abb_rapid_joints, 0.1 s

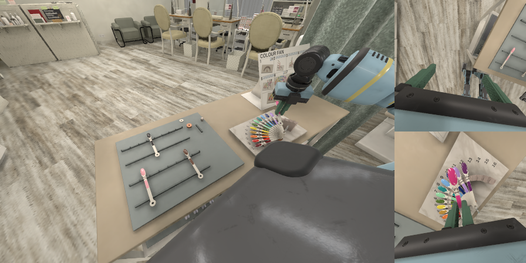R joints 132 105 -94 111 84 -95 58, 337 -596 134, 5 -9 -99, -79 -61 2, 9. L joints 146 59 -85 114 -67 108 -120, 423 287 301, 0 0 -100, 0 -100 0, 110. Torso joints 345. Base. Head -37 47. Camera 198 -48 485, 54 -41 -73, -61 -79 0
T_ROB_R: MoveAbsJ [132.3,104.6,-94.2,110.9,84.3,-94.9,58.0], vmax, fine, tool0;
T_ROB_R: g_MoveTo 8.8;
T_ROB_L: MoveAbsJ [145.9,59.0,-84.6,114.2,-66.7,108.2,-120.4], vmax, fine, tool0;
T_ROB_L: g_MoveTo 110.0;
Set_torso [345.0];
Set_base [0.0,0.0,0.0];
Set_head [-37.4,47.0];

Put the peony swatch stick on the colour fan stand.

T_ROB_R: MoveAbsJ [130.8,108.3,-92.7,106.9,83.1,-94.2,54.4], vmax, fine, tool0;
T_ROB_R: g_MoveTo 0.0;
Set_base [0.0,0.2,0.0];
